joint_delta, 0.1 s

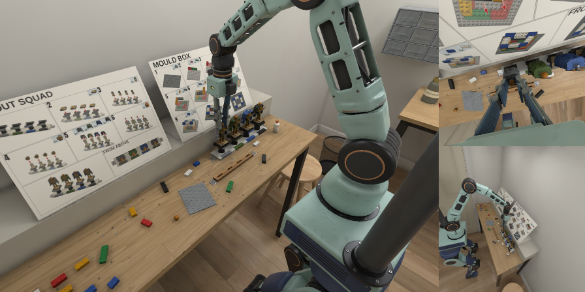R joints -13 27 -16 101 9 54 -12, 516 5 154, -1 0 -100, 9 -100 0, 23. Torso joints 384. Base. Camera -67 512 635, 60 -51 -61, -64 -77 1

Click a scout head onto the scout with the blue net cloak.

R500497500499499504501500 B500500500
